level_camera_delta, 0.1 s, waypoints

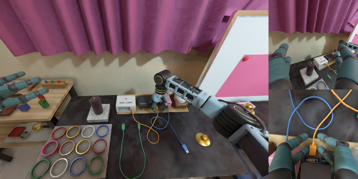R 145 512 404, 1 100 -10, -99 -1 -17, 19, tips 19 -18 131, 19 17 131, -19 19 131, -19 -19 131. L -326 197 260, 51 7 86, 85 -16 -49, 112, tips 19 66 131, 19 -66 131, -19 -66 131, -19 66 131. Base. Camera 557, 0 66 75, 100 0 0

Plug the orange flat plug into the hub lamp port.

R500500500500501500503t500499500i500502500m500502501r500498501 L500500499500500500500 B500500500
